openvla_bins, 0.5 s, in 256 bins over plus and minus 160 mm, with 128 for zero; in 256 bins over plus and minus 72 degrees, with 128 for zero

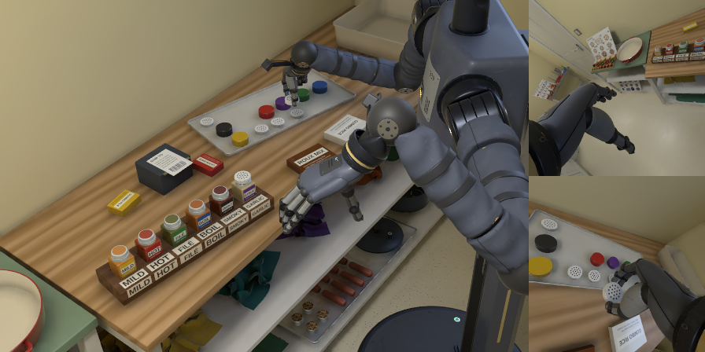R 83 -237 2103, 6 79 61, -21 -59 78, 38, tips 15 19 124, 24 72 125, 6 71 125, -10 43 56, -22 41 51. L 98 68 1173, 6 79 61, 100 -4 -5, 96, tips 15 12 123, 21 -106 124, 4 -106 125, -13 -107 122, -28 -104 102. Base. Camera 1238, -6 -79 -61

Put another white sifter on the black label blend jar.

81 185 56 126 106 112 61 128 128 128 128 128 128 128 128 128 128 128 128 128 128 128 128 128 128 128 128 128 255 128 128 128 128 128 128 128 128 128 128 128 128 128 128 128 128 128 128
